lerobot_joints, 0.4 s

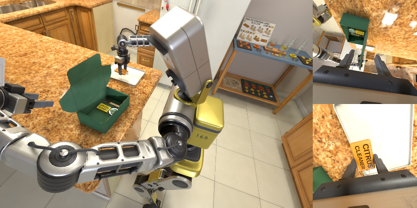R joints 113 57 -114 88 -77 86 -144, 482 -343 69, 0 0 -100, -14 -99 0, 49. L joints 114 41 -105 52 -27 95 -79, 530 211 252, -9 -76 -65, 99 -12 0, 60. Torso joints 392. Base. Camera 77 496 677, 11 -71 -69, -95 -28 13
{"right_j1.pos": 113.1, "right_j2.pos": 56.6, "right_j3.pos": -114.2, "right_j4.pos": 87.6, "right_j5.pos": -77.4, "right_j6.pos": 85.8, "right_j7.pos": -144.3, "right_grip.pos": 45, "left_j1.pos": 113.9, "left_j2.pos": 40.6, "left_j3.pos": -104.7, "left_j4.pos": 52.2, "left_j5.pos": -26.5, "left_j6.pos": 95.0, "left_j7.pos": -78.5, "left_grip.pos": 55, "t1.pos": 392.0, "forward.pos": 0.0, "left.pos": 0.0, "turn_left.pos": 0.0}

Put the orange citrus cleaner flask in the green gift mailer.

{"right_j1.pos": 121.4, "right_j2.pos": 60.6, "right_j3.pos": -113.1, "right_j4.pos": 107.7, "right_j5.pos": -74.2, "right_j6.pos": 90.0, "right_j7.pos": -128.6, "right_grip.pos": 39, "left_j1.pos": 113.9, "left_j2.pos": 40.6, "left_j3.pos": -104.7, "left_j4.pos": 52.2, "left_j5.pos": -26.5, "left_j6.pos": 95.0, "left_j7.pos": -78.6, "left_grip.pos": 55, "t1.pos": 391.8, "forward.pos": 0.0, "left.pos": 0.1, "turn_left.pos": 0.0}
